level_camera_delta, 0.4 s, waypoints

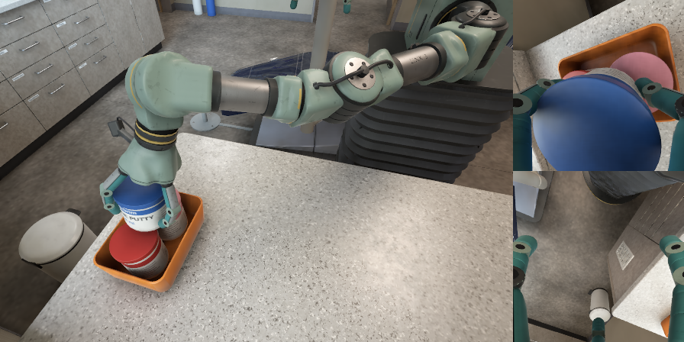R 180 234 844, 0 100 0, -29 0 -96, 142, tips 0 -82 147, 71 41 147, -71 41 147. L -209 402 277, -36 92 -17, 6 21 98, 81, tips 0 53 146, 40 -21 147, -41 -22 146. Camera 550, -1 74 67, 100 1 0

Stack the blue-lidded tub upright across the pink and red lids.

R500500501 L498506500500500500485t499470494i492506499m531530485
